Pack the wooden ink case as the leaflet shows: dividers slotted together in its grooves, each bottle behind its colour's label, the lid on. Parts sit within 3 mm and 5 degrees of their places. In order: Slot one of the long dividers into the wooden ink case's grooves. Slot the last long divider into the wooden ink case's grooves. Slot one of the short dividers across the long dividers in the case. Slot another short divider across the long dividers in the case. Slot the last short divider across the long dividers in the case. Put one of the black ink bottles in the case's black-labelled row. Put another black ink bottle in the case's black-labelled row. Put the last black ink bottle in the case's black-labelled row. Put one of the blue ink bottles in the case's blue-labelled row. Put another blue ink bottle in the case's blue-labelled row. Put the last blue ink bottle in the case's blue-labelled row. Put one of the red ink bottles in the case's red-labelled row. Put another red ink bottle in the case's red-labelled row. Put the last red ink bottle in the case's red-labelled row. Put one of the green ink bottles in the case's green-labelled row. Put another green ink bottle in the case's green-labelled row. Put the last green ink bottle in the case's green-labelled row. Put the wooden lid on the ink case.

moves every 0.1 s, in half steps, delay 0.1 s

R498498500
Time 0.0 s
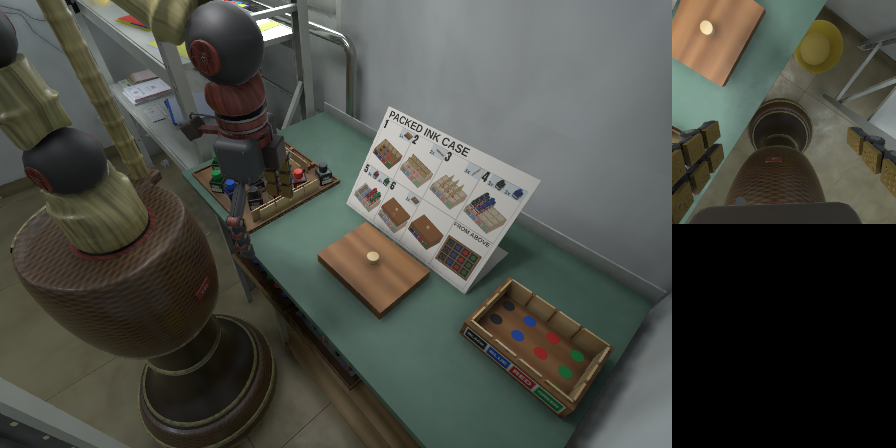C545 R473600352500600499478500402132e383485383

B502498504
B506494514
R498496496 B511489527
B517485540
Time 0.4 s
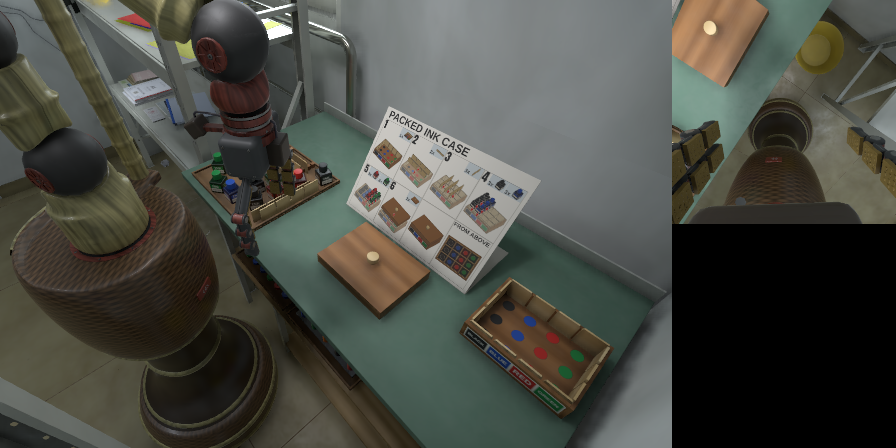C545 R476600354500600499482499402132e386485381

B522480552
B527476562
B530473569
B532472574
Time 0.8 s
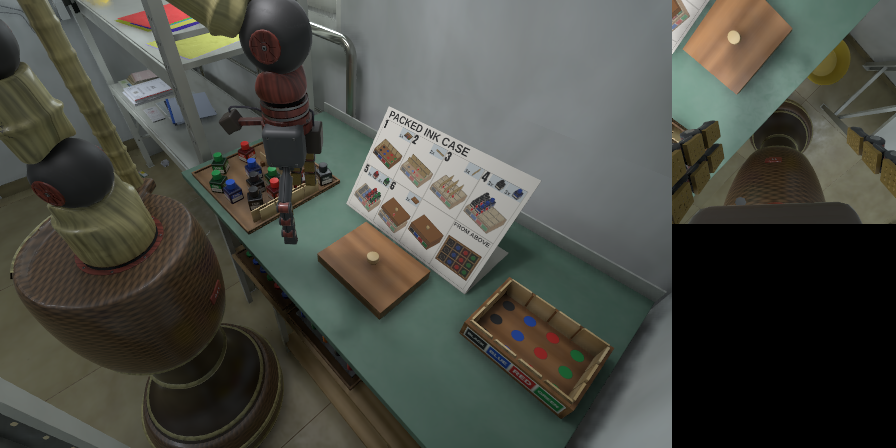C545 R490600362500600499500499400132e396485373

B533471577
B533471576
B532473572
B529475566
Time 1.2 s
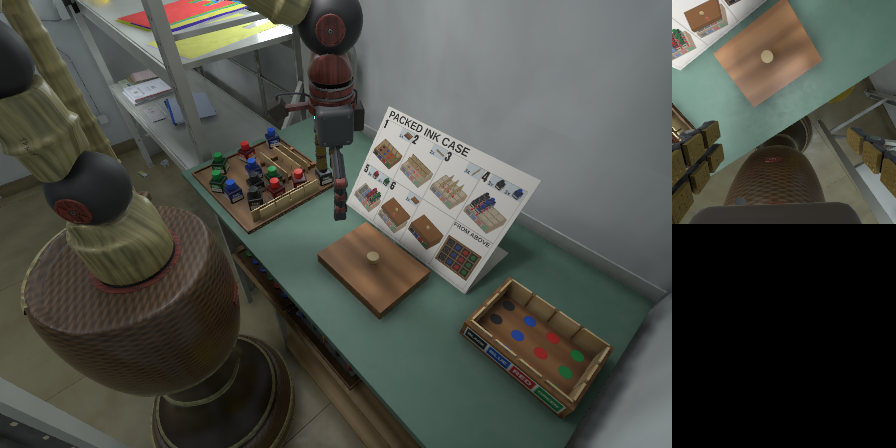C545 R504600376500600499522499402132e410485366

B525478558
B520482547
B514486534
B508491521
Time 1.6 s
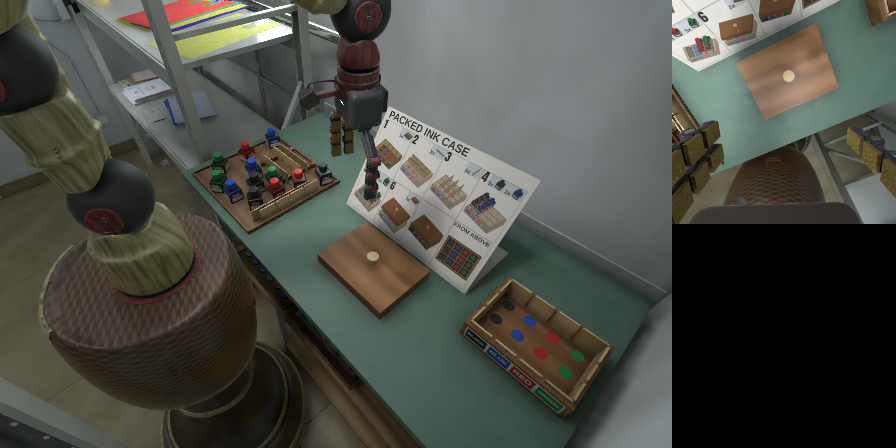C545 R512600386500600499536499407132e419485363

hold
hold
hold
hold
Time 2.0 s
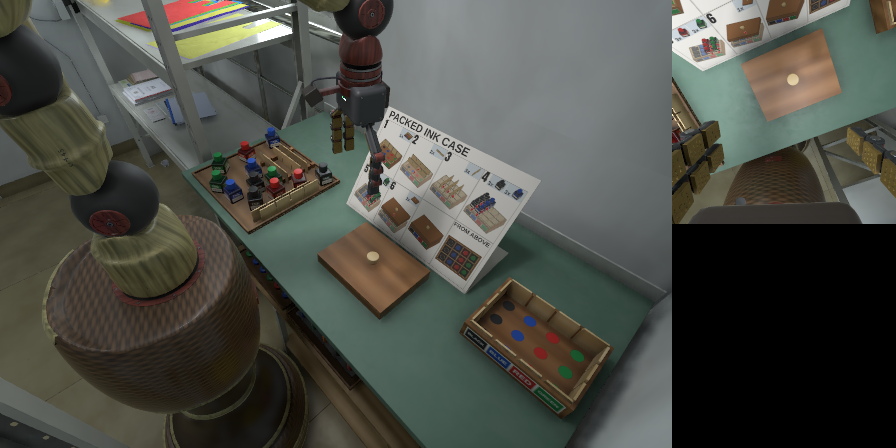C545 R512600388501600500537499407132e420485363

hold
hold
hold
hold
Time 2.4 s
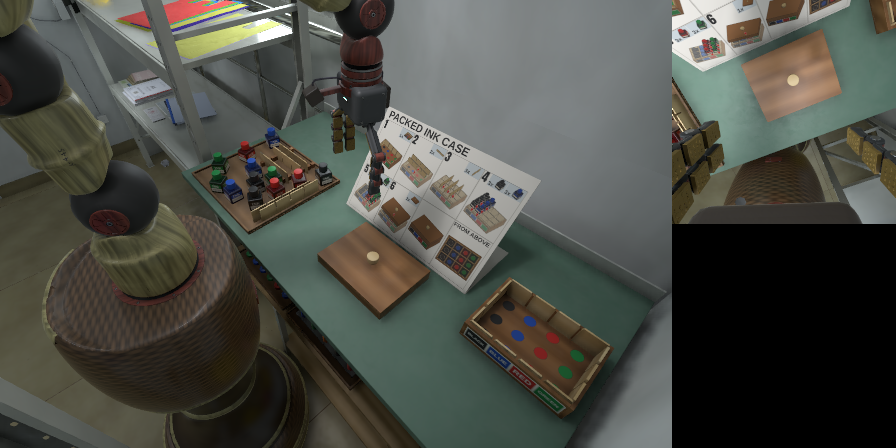C545 R512600388500600500537499407132e420485363

R482508506500498500460
R463522517500494500460
R439536531500492500460
R422544540500490500500
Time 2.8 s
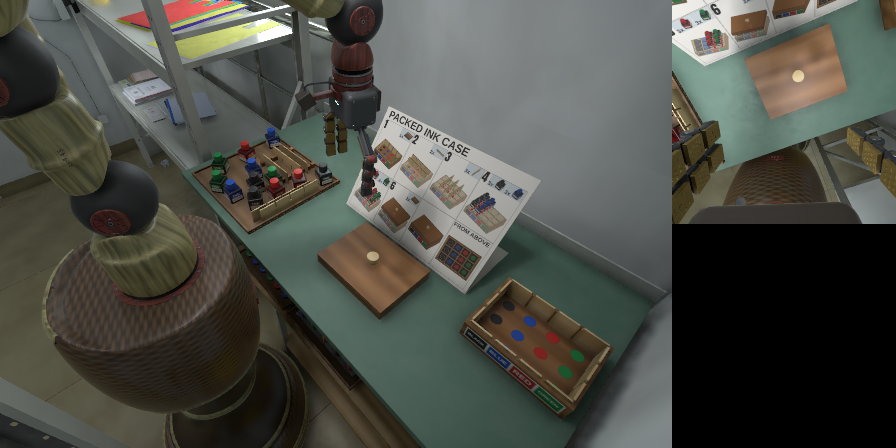C545 R505605391501600499540499408131e417485363

R414552543502488501460
R416552543503486500460
R416554543503486500460
R415552542502488501460
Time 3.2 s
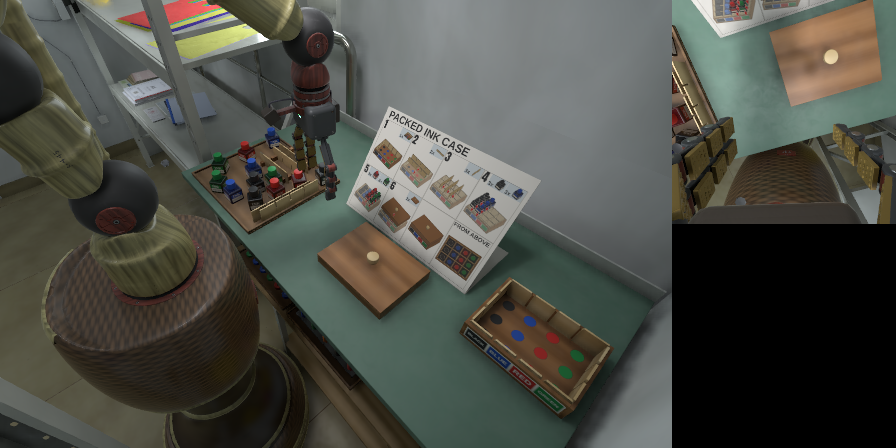C545 R488616401501600499548498413099e411486362

R415554542503488503460
R415552544503488503460
R414552543503488503460
R414552543502488501460
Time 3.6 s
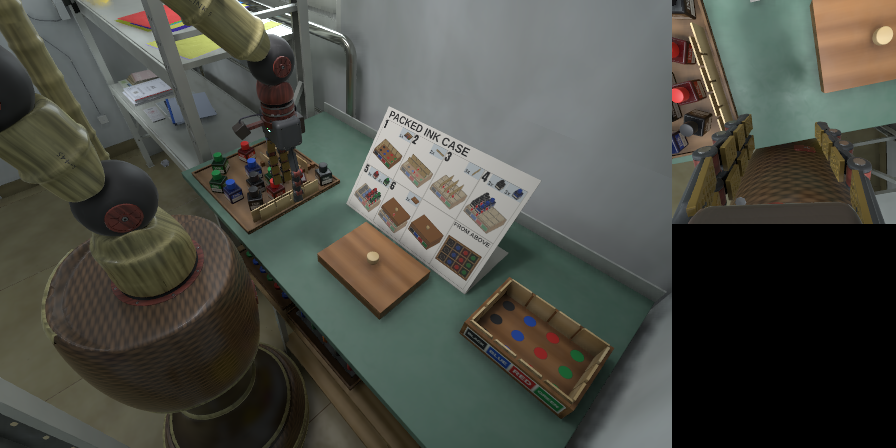C545 R469628411501600499556499417063e411487362

R415554542503486503460
R415554542503486503500
R418550541503488503500
R423546538503490503500
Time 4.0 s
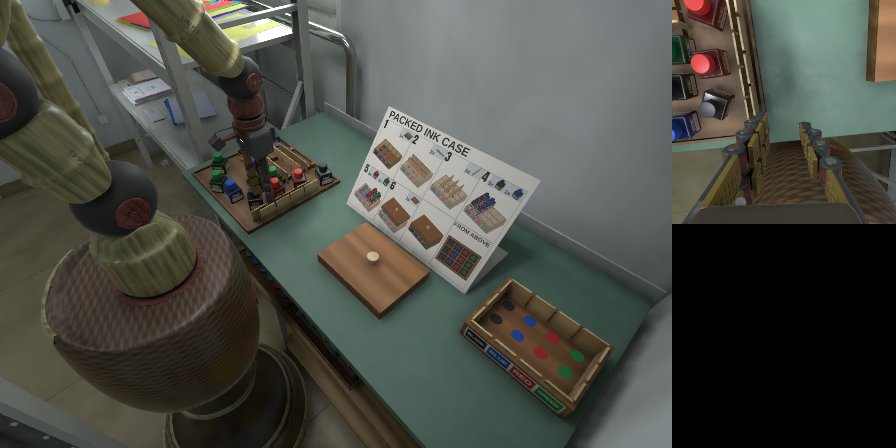C545 R452640421501600499563498423027e414489368

R443534529503492503500
R463522517503494503500
R482508506
R493500499
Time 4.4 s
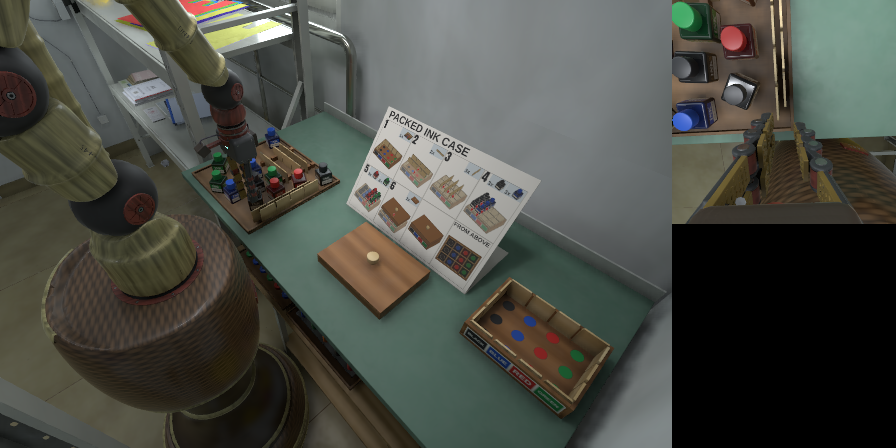C545 R443646426501600500567499426023e415490373

hold
hold
hold
hold
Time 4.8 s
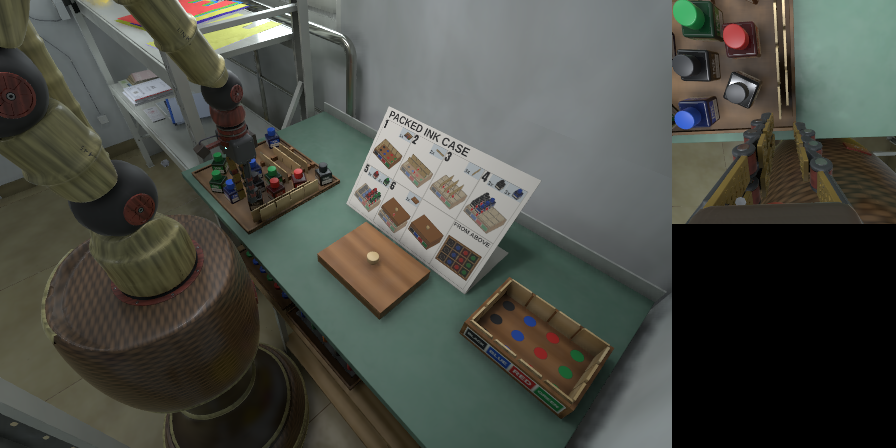C545 R443646426500600500567500426023e415490373

hold
R498496496
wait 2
R500496497
hold
R500510500500500500491
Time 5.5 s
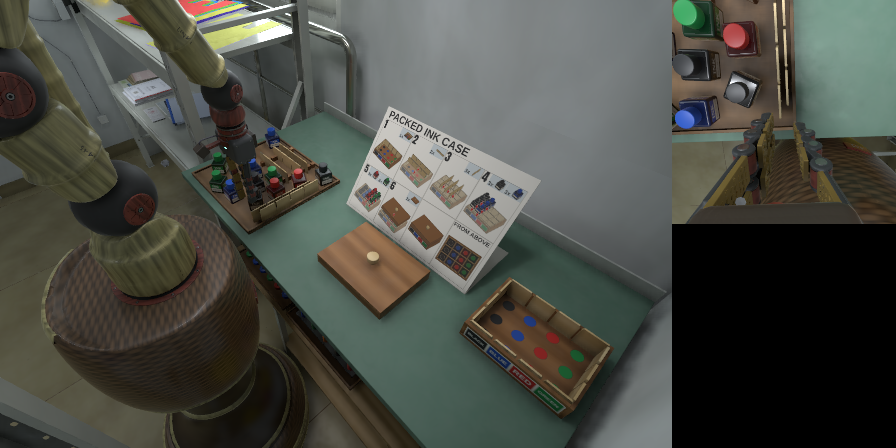C545 R443646426500600500567500426023e415490372

R498534506
R498552509
R499554507
R500548500501500498500
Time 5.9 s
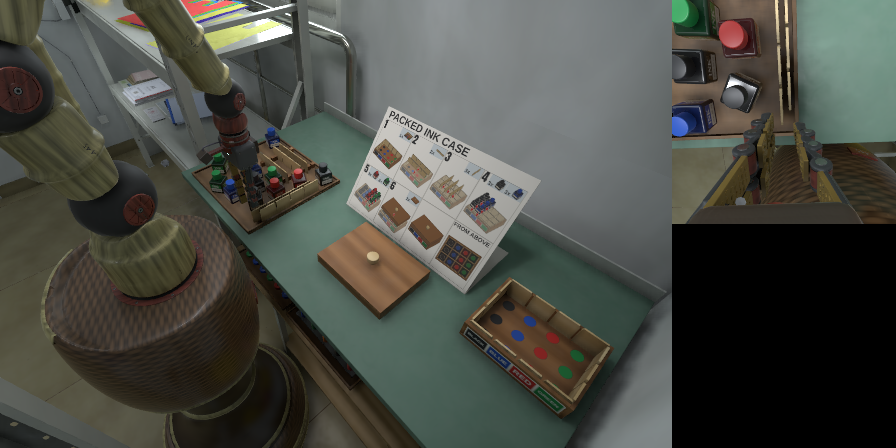C545 R443654427500600499567500426019e420494383

R498540496
R498526496503500500486
R500512497
hold
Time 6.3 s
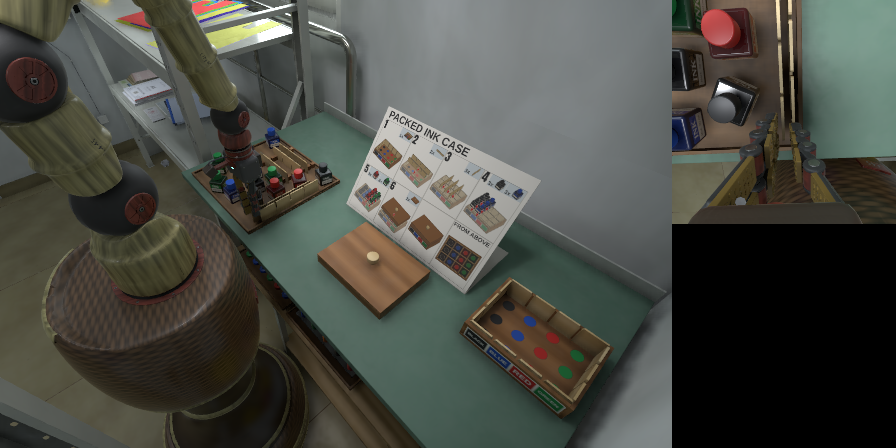C545 R443662427500600500567500426007e423497389

hold
R497480497
R497460497
R498436499
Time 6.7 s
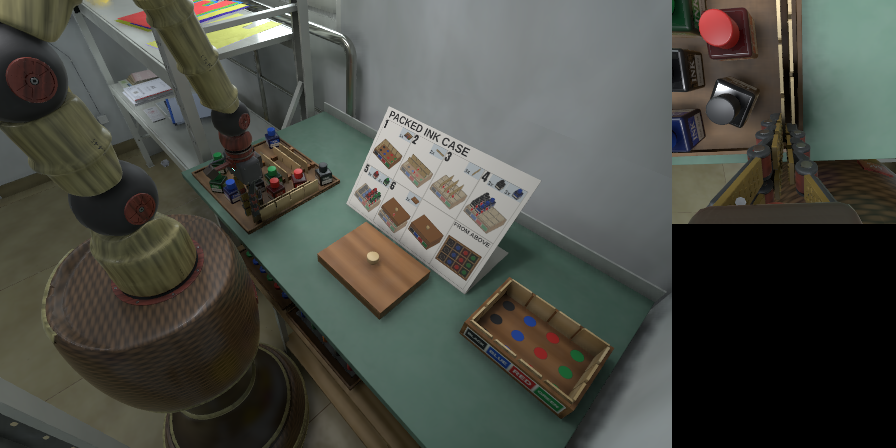C545 R443660427500600500567500426002e421495385

R501422496
R517428475
R537450455
R553478440
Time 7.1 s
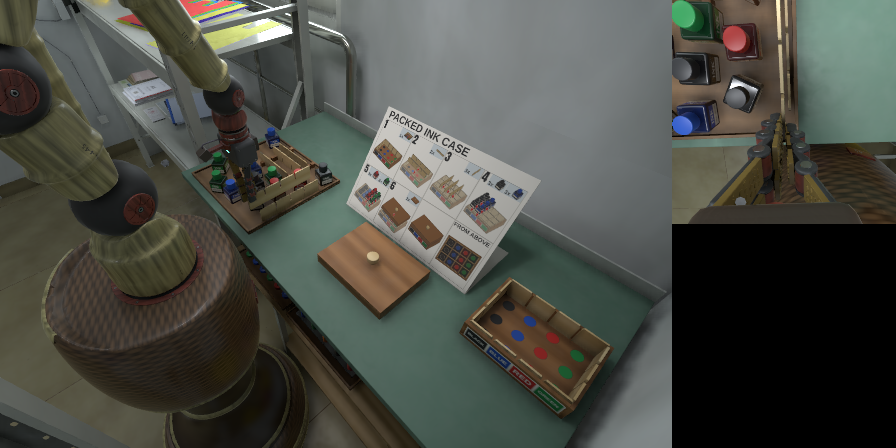C545 R445646424500600501567501426002e415490371

R558504434
R547536445497500497500
R530562463
R514562480
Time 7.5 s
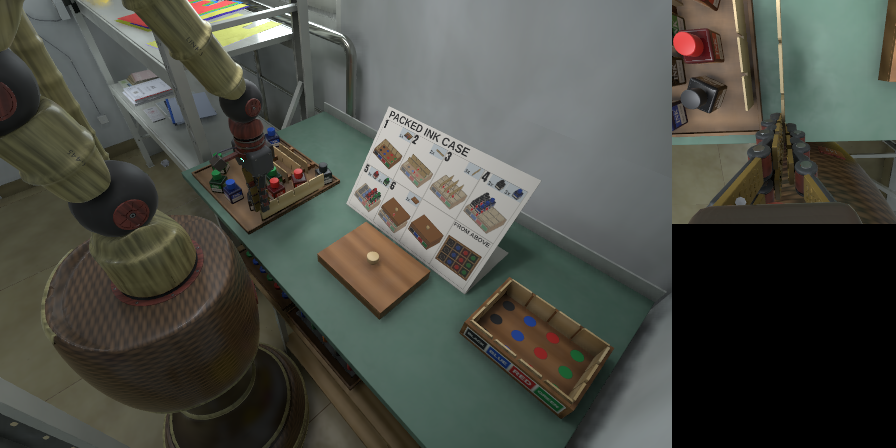C545 R456650413499600501567501426002e421492373

R505546491
R499524494
hold
hold
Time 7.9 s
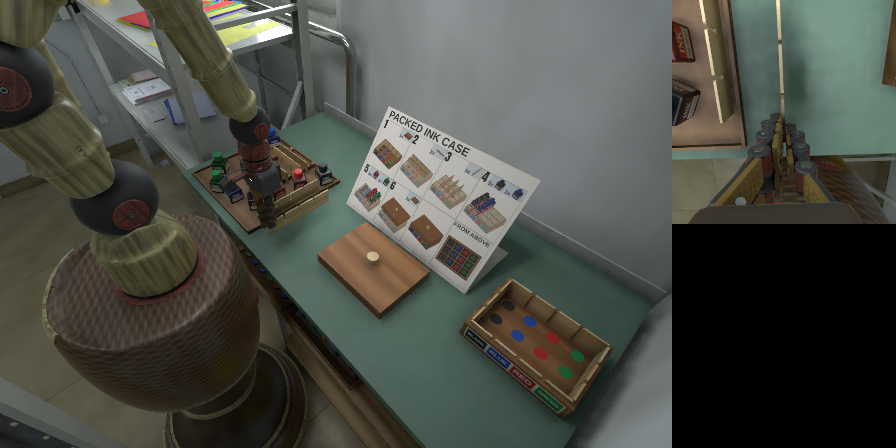C545 R457658412500600500567500426002e426495378

hold
R500512497
R500526497502500501500
R501524498
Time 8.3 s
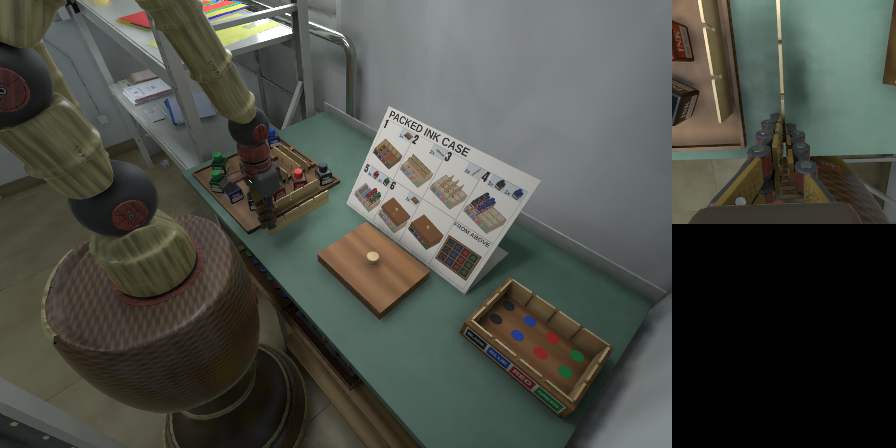C545 R457660411500600500567500426002e428496381

R501514498500500500510
R497506497501500498507
R497500497
hold
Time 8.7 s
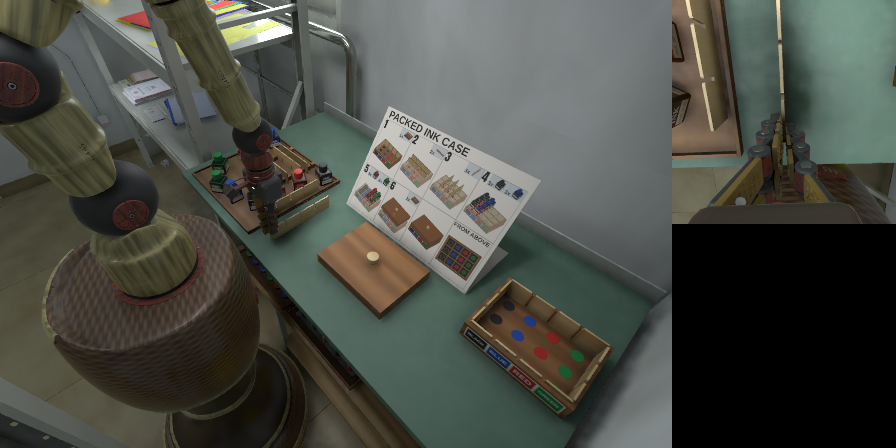C545 R457664411500600501567500426003e430497382

hold
hold
hold
hold
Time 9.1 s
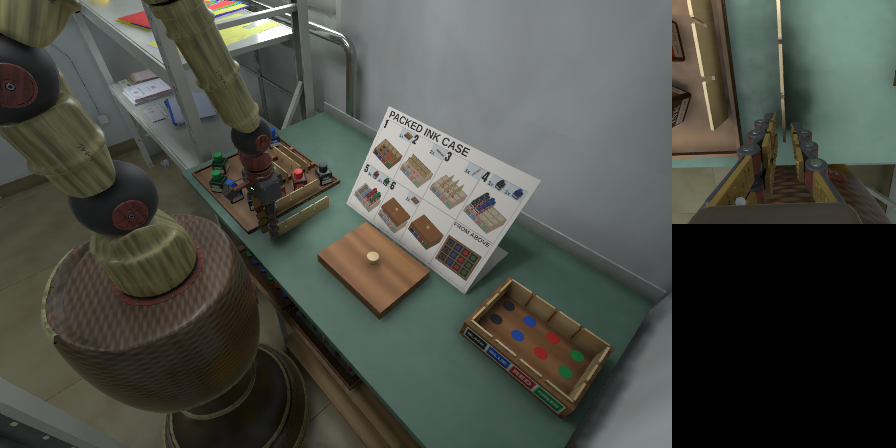C545 R457664411500600501567500426016e430498382

hold
hold
hold
R512498510
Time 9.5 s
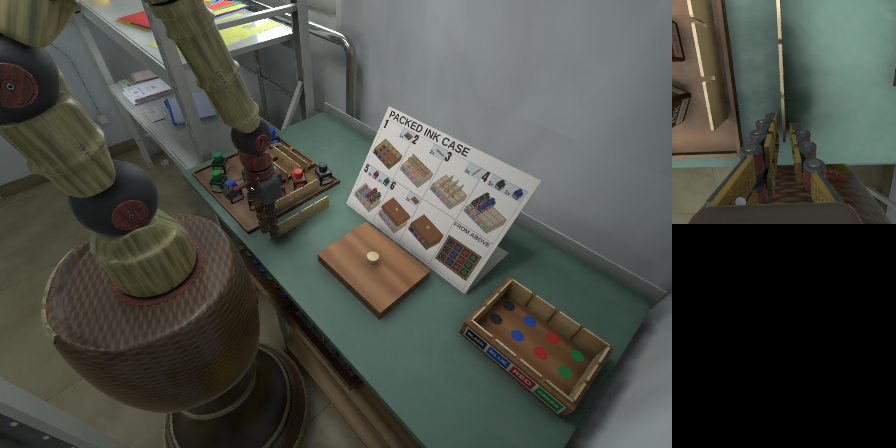C545 R457664411500600501567500426013e430497382

R530498524
R541498536
R547498541
R550498543
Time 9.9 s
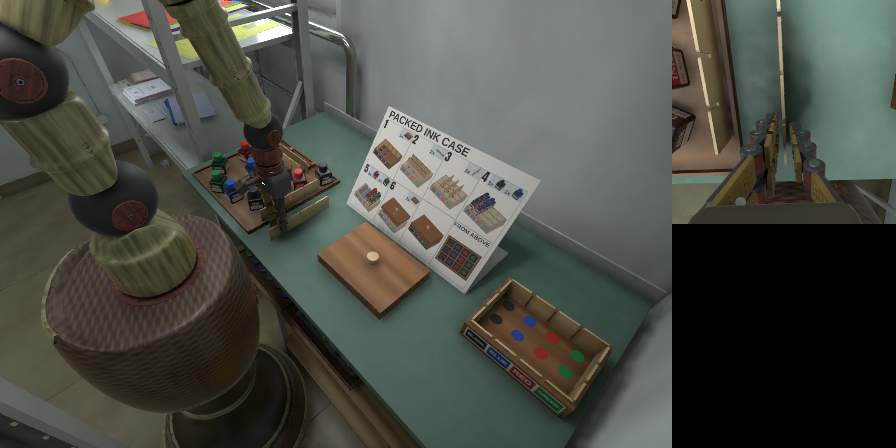C545 R465664419500600501567500426013e435499387

R547500541
R539498534
R530498524
R516496513
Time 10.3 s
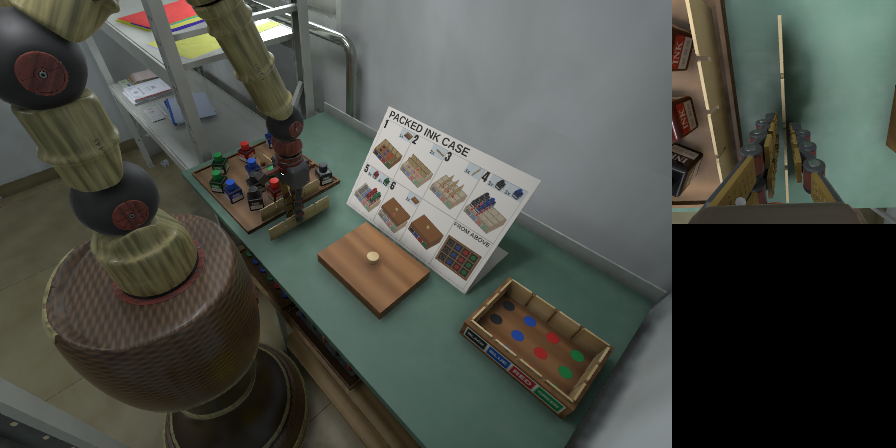C545 R474664426500600500567500426013e440502391

hold
hold
R498498496498500499487
hold
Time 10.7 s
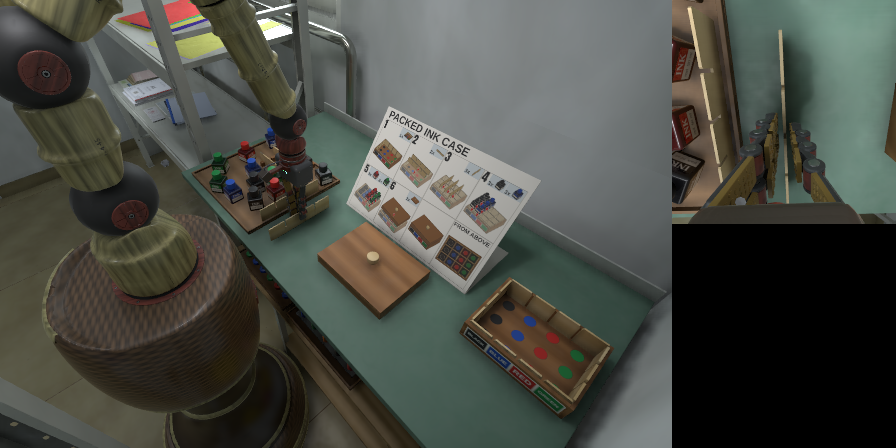C545 R475664427500600500567500426013e440502392

R498498499500500500500
hold
hold
R500496497
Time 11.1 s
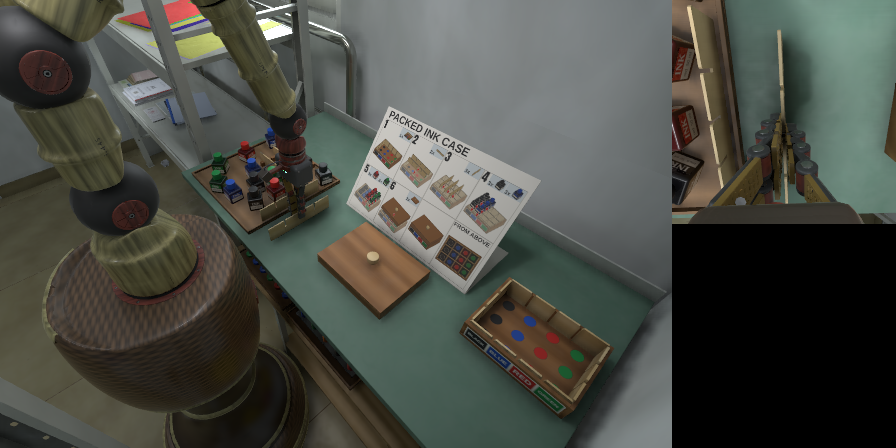C545 R475664427500600500567500426003e440502392

hold
hold
hold
hold
R498474496
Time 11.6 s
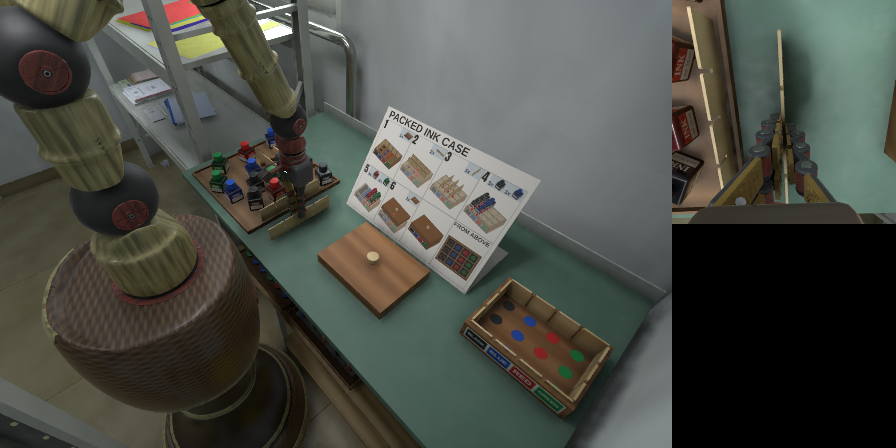C545 R475664427500600500567500426002e440502392

R498448496
R500418497
R501400496
R516396487499504502500
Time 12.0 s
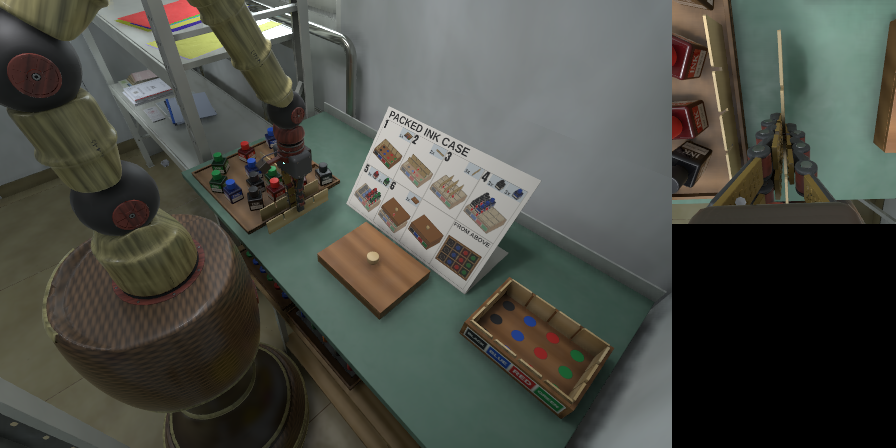C545 R475652427501600501567500426002e431495382

R534410474499512502500
R562444455499522502500
R583478441499530502500
R595498433500534500500
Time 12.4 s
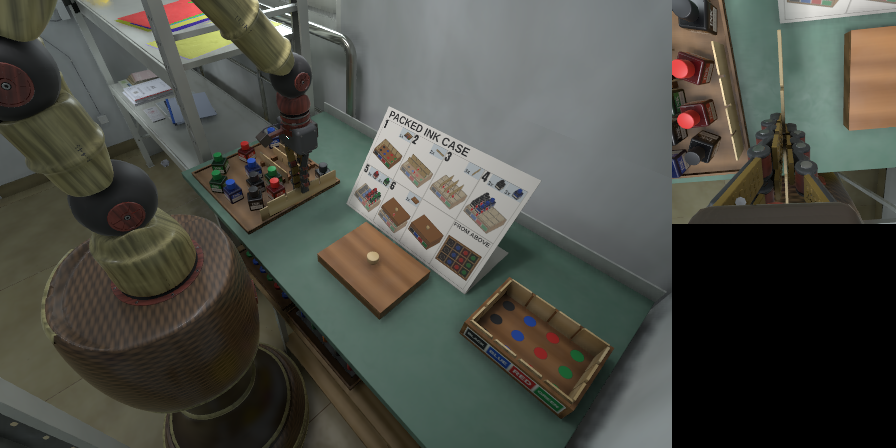C545 R484637420500600501558501419002e429491375

R595502430498534499500
R592504428497534497500
R592502431497534497500
R594502432497534497500
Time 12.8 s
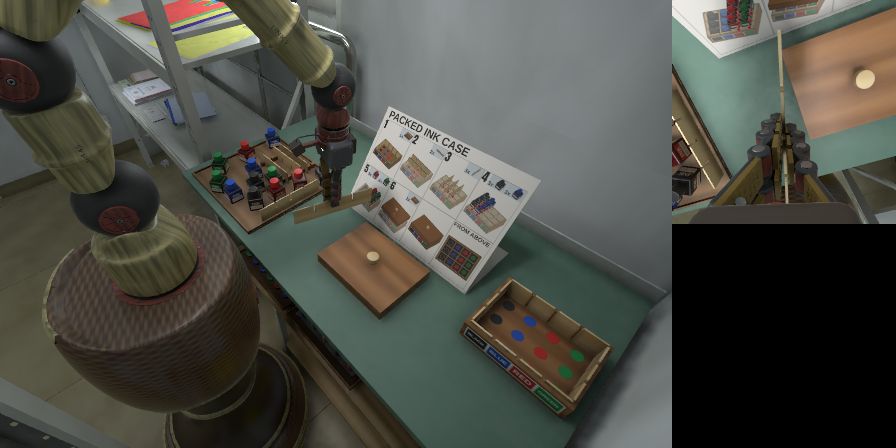C545 R504638406499600501536501407002e440494373

R595504430497534497500
R594506429498534499500
R595504430498534499500
R595504430498534499500
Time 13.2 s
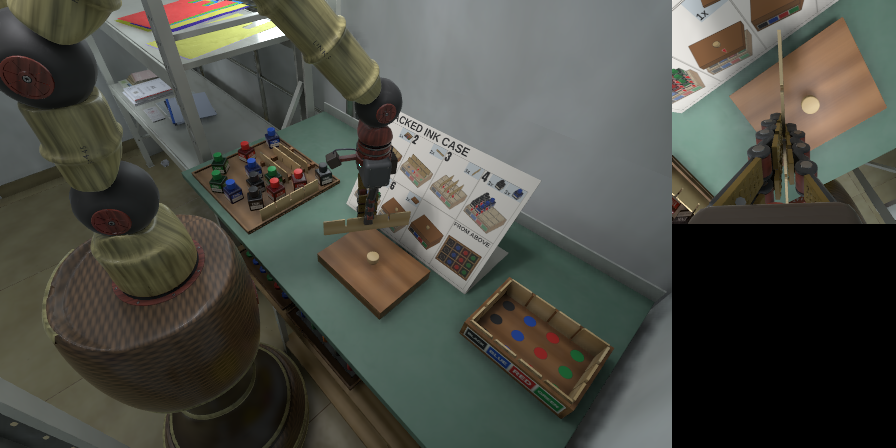C545 R524639392499600501512501401002e453498371

R597504432497534497500
R597504432498534496500
R597504434500536497500
R597504434498536499500
